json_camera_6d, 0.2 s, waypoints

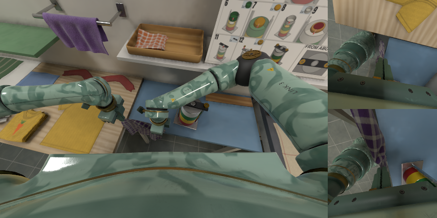R -14 96 548, 4 46 88, 22 -87 45, 2. L -202 45 525, 7 49 87, 20 -86 47, 2. Base. Camera 662, 0 -48 -88
{"right": {"position": [-0.014, 0.096, 0.548], "rotation": [-0.974, -0.179, 0.138, 0.223, -0.867, 0.445], "gripper": 0.002}, "left": {"position": [-0.202, 0.045, 0.525], "rotation": [-0.977, -0.141, 0.160, 0.201, -0.861, 0.467], "gripper": 0.002}, "base": [0.000, 0.000, 0.000]}

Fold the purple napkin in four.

{"right": {"position": [-0.015, 0.106, 0.566], "rotation": [-0.974, -0.176, 0.144, 0.222, -0.873, 0.435], "gripper": 0.000}, "left": {"position": [-0.202, 0.055, 0.543], "rotation": [-0.977, -0.141, 0.160, 0.200, -0.864, 0.463], "gripper": 0.000}, "base": [0.000, 0.000, 0.000]}
